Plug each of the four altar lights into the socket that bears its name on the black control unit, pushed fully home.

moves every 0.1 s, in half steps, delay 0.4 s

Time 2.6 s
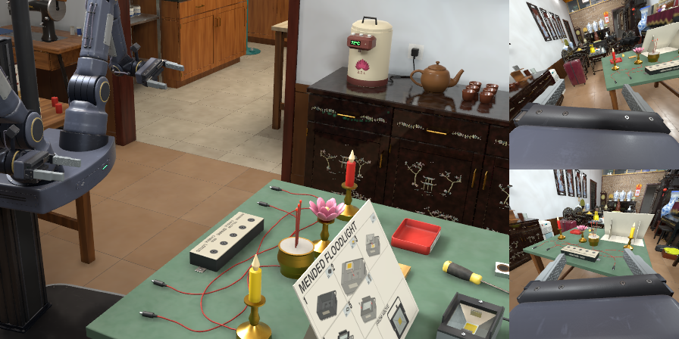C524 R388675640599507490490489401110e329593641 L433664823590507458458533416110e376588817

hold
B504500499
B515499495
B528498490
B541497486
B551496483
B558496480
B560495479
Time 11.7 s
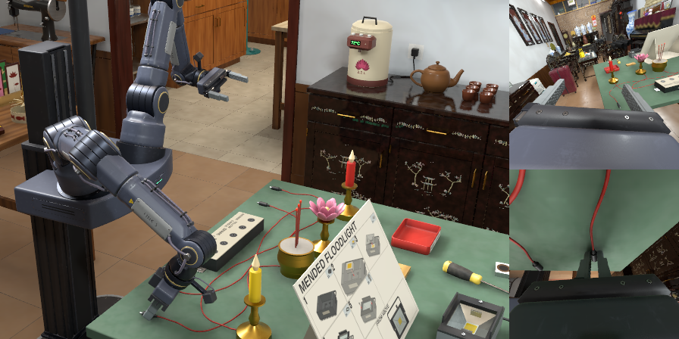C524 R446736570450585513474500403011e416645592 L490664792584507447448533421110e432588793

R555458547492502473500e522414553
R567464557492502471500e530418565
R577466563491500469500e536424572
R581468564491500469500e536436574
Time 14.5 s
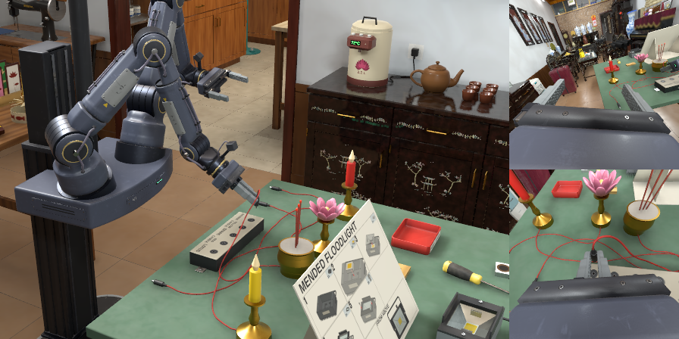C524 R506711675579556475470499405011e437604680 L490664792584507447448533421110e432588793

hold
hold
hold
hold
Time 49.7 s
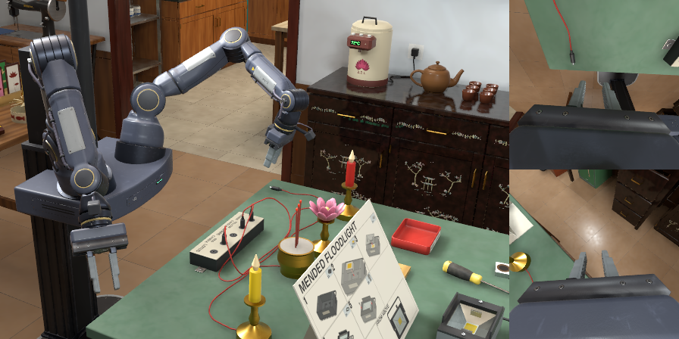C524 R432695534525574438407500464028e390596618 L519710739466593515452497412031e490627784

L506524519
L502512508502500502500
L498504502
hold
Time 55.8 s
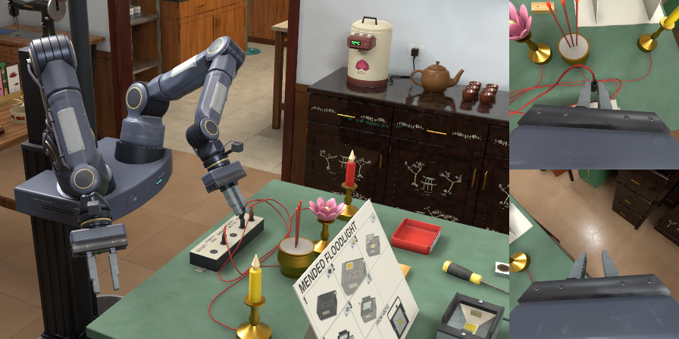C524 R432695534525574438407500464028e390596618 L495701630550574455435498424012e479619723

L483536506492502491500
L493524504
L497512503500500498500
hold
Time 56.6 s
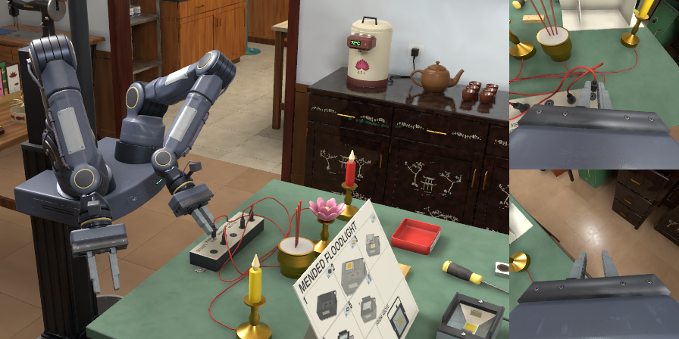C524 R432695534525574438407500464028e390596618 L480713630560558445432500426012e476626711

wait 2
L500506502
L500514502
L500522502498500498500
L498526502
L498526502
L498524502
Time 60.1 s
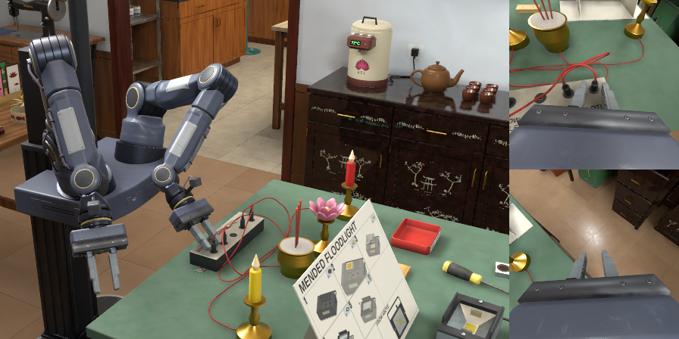C524 R432695534525574438407500464028e390596618 L480724630560557444432500426028e478634707

L487436515510500510500
L488422511510500510500
L489414506510500510500
L489416504508500510500
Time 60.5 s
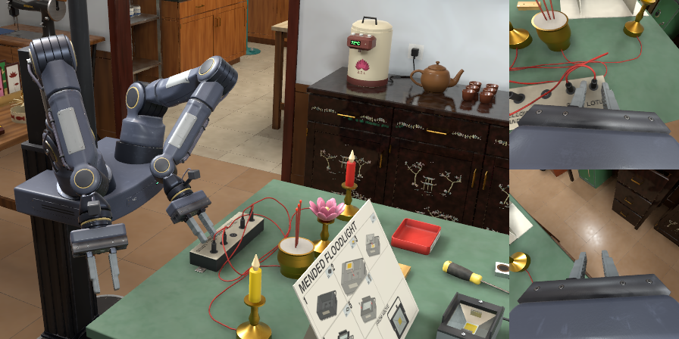C524 R432695534525574438407500464028e390596618 L477717633557563447432500426028e477627712

L489428506508500509500
L491450506506500507500
L493466504503500503500
L497484505
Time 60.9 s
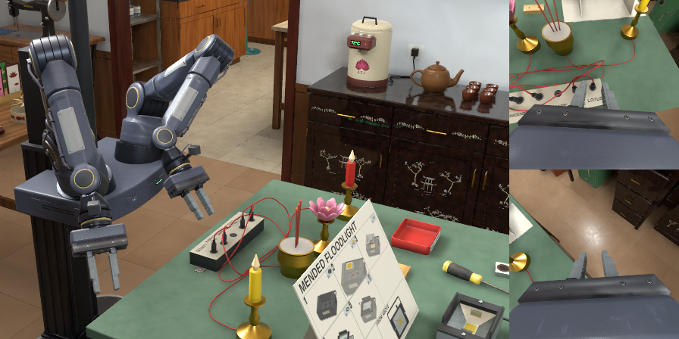C524 R432695534525574438407500464028e390596618 L475701634552570452432500427028e474616718

hold
hold
hold
hold
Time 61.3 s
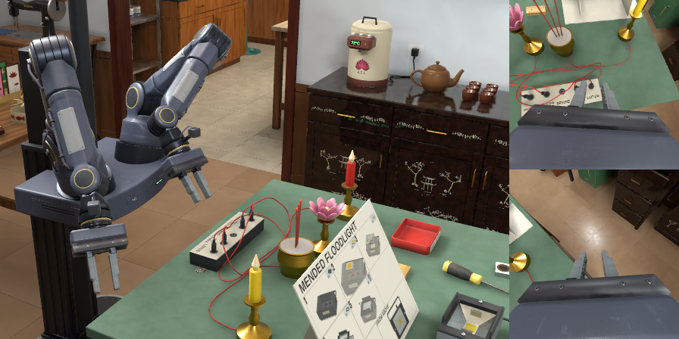C524 R432695534525574438407500464028e390596618 L473691635549574454432500427028e472610724

hold
hold
hold
hold
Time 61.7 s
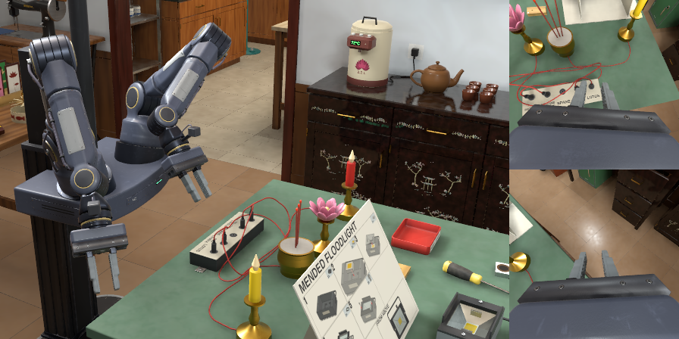C524 R432695534525574438407500464028e390596618 L473691635549574454432500427028e472609725

hold
hold
hold
hold
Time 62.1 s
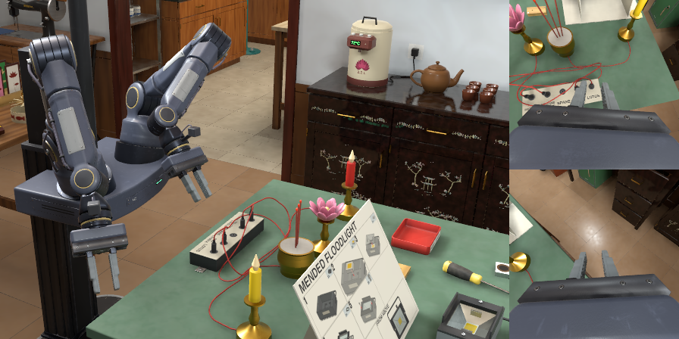C524 R432695534525574438407500464028e390596618 L473691635549574454432500427028e472609725

done
